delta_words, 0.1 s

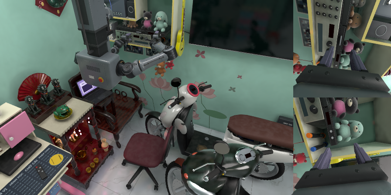R 79 783 1969, 19 0 98, 0 -100 0, 70. L -210 840 2111, 46 0 89, 0 -100 0, 50. Base. Camera 1500, -2 62 78, 100 3 0

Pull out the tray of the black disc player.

R near 1 L near 1 tipaway 0 B504514500
